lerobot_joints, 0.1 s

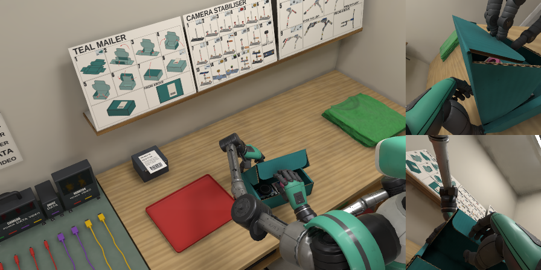R joints 48 15 -99 95 -64 -95 103, 470 57 974, 95 -2 -32, 32 -1 95, 28, tips 15 24 125, 21 66 125, 4 69 125, -13 70 122, -27 71 109. L joints 64 16 -49 46 82 -73 -75, 613 87 911, 11 0 -99, -4 100 0, 66, tips 13 -7 124, 20 -87 126, 4 -89 125, -12 -89 122, -27 -90 109. Torso joints 321. Base. Camera -273 661 2019, 69 -29 -66, -40 -92 -2
{"right_j1.pos": 48.3, "right_j2.pos": 14.8, "right_j3.pos": -99.2, "right_j4.pos": 94.7, "right_j5.pos": -64.1, "right_j6.pos": -94.8, "right_j7.pos": 102.7, "right_grip.pos": 29, "right_thumb_x.pos": 15.3, "right_thumb_y.pos": 24.3, "right_thumb_z.pos": 124.6, "right_index_x.pos": 21.1, "right_index_y.pos": 65.8, "right_index_z.pos": 125.3, "right_middle_x.pos": 3.8, "right_middle_y.pos": 68.9, "right_middle_z.pos": 125.3, "right_ring_x.pos": -12.9, "right_ring_y.pos": 70.0, "right_ring_z.pos": 121.5, "right_little_x.pos": -27.3, "right_little_y.pos": 71.1, "right_little_z.pos": 109.0, "left_j1.pos": 64.0, "left_j2.pos": 15.9, "left_j3.pos": -48.9, "left_j4.pos": 46.1, "left_j5.pos": 81.9, "left_j6.pos": -73.3, "left_j7.pos": -75.3, "left_grip.pos": 69, "left_thumb_x.pos": 13.4, "left_thumb_y.pos": -6.8, "left_thumb_z.pos": 124.1, "left_index_x.pos": 20.2, "left_index_y.pos": -86.7, "left_index_z.pos": 125.6, "left_middle_x.pos": 4.0, "left_middle_y.pos": -88.6, "left_middle_z.pos": 125.1, "left_ring_x.pos": -12.4, "left_ring_y.pos": -89.4, "left_ring_z.pos": 121.8, "left_little_x.pos": -27.1, "left_little_y.pos": -89.7, "left_little_z.pos": 109.0, "t1.pos": 320.5, "forward.pos": 0.0, "left.pos": 0.0, "turn_left.pos": 0.0}

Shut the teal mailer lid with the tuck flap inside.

{"right_j1.pos": 48.5, "right_j2.pos": 16.8, "right_j3.pos": -97.6, "right_j4.pos": 105.1, "right_j5.pos": -59.8, "right_j6.pos": -96.4, "right_j7.pos": 94.9, "right_grip.pos": 31, "right_thumb_x.pos": 15.2, "right_thumb_y.pos": 24.5, "right_thumb_z.pos": 124.6, "right_index_x.pos": 21.1, "right_index_y.pos": 68.3, "right_index_z.pos": 125.0, "right_middle_x.pos": 3.7, "right_middle_y.pos": 69.1, "right_middle_z.pos": 125.5, "right_ring_x.pos": -12.9, "right_ring_y.pos": 70.1, "right_ring_z.pos": 121.5, "right_little_x.pos": -27.4, "right_little_y.pos": 71.2, "right_little_z.pos": 109.0, "left_j1.pos": 63.8, "left_j2.pos": 15.9, "left_j3.pos": -49.0, "left_j4.pos": 46.2, "left_j5.pos": 81.8, "left_j6.pos": -73.3, "left_j7.pos": -75.4, "left_grip.pos": 70, "left_thumb_x.pos": 14.8, "left_thumb_y.pos": -6.5, "left_thumb_z.pos": 124.2, "left_index_x.pos": 20.6, "left_index_y.pos": -87.5, "left_index_z.pos": 125.6, "left_middle_x.pos": 4.0, "left_middle_y.pos": -88.8, "left_middle_z.pos": 125.1, "left_ring_x.pos": -12.3, "left_ring_y.pos": -88.7, "left_ring_z.pos": 121.3, "left_little_x.pos": -28.0, "left_little_y.pos": -91.1, "left_little_z.pos": 108.6, "t1.pos": 321.1, "forward.pos": 0.1, "left.pos": 0.2, "turn_left.pos": 0.0}
